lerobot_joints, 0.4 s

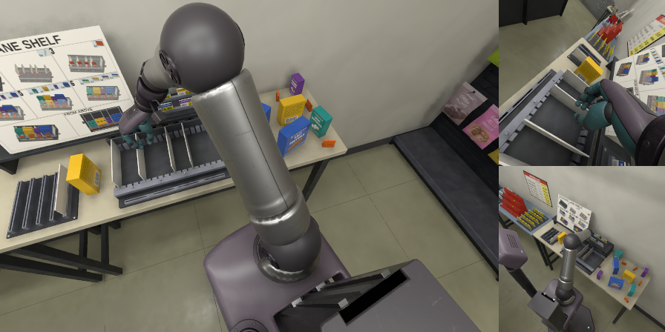R joints -13 36 -3 90 49 53 -104, 540 205 108, 1 0 -100, 11 99 0, 13, tips 15 33 124, 24 60 125, 6 61 125, -10 40 66, -21 39 60. Torso joints 704. Base. Camera 2 122 694, 45 -24 -86, -47 -88 0
{"j1.pos": -12.8, "j2.pos": 35.8, "j3.pos": -3.0, "j4.pos": 90.4, "j5.pos": 48.9, "j6.pos": 52.6, "j7.pos": -103.7, "grip.pos": 14, "thumb_x.pos": 15.2, "thumb_y.pos": 32.5, "thumb_z.pos": 124.5, "index_x.pos": 23.7, "index_y.pos": 60.4, "index_z.pos": 125.2, "middle_x.pos": 6.1, "middle_y.pos": 60.7, "middle_z.pos": 125.2, "ring_x.pos": -9.6, "ring_y.pos": 40.2, "ring_z.pos": 66.2, "little_x.pos": -21.0, "little_y.pos": 38.7, "little_z.pos": 59.8, "t1.pos": 703.8, "forward.pos": 0.0, "left.pos": 0.0, "turn_left.pos": 0.0}

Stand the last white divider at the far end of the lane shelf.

{"j1.pos": -24.7, "j2.pos": 41.2, "j3.pos": -3.1, "j4.pos": 81.1, "j5.pos": 48.0, "j6.pos": 47.2, "j7.pos": -89.9, "grip.pos": 14, "thumb_x.pos": 14.4, "thumb_y.pos": 32.2, "thumb_z.pos": 124.5, "index_x.pos": 23.8, "index_y.pos": 60.2, "index_z.pos": 125.2, "middle_x.pos": 6.0, "middle_y.pos": 60.8, "middle_z.pos": 125.3, "ring_x.pos": -9.7, "ring_y.pos": 40.3, "ring_z.pos": 66.2, "little_x.pos": -21.2, "little_y.pos": 39.2, "little_z.pos": 59.6, "t1.pos": 703.5, "forward.pos": -0.1, "left.pos": 0.2, "turn_left.pos": 0.0}
